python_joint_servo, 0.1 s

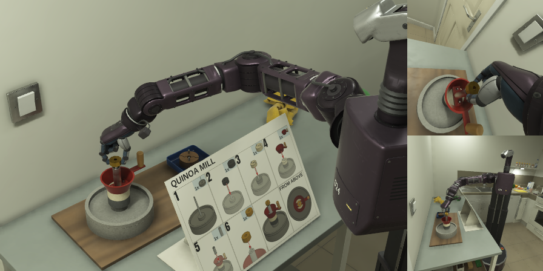R joints 56 71 -63 83 61 -51 32, 537 -437 201, -1 1 -100, 97 -24 -1, 15, tips 11 21 104, 12 58 105, 6 37 53, -9 36 47, -19 35 43. Torso joints 827. Base. Camera 577 884 1175, -16 -81 -57, -98 19 1
arm.servo_j([0.976, 1.231, -1.100, 1.456, 1.071, -0.892, 0.561])
arm.gripper.move(0.015)
arm.move_thumb(0.011, 0.021, 0.104)
arm.move_index(0.012, 0.058, 0.105)
arm.move_middle(0.006, 0.037, 0.053)
arm.move_ring(-0.009, 0.036, 0.047)
arm.move_little(-0.019, 0.035, 0.043)
torso.move(0.827)
base.move(0.000, 0.000, 0.000)

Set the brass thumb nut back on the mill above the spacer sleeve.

arm.servo_j([0.983, 1.147, -1.087, 1.517, 0.751, -1.220, 1.196])
arm.gripper.move(0.001)
arm.move_thumb(0.015, 0.038, 0.099)
arm.move_index(0.016, 0.037, 0.098)
arm.move_middle(0.006, 0.038, 0.053)
arm.move_ring(-0.009, 0.036, 0.046)
arm.move_little(-0.018, 0.035, 0.043)
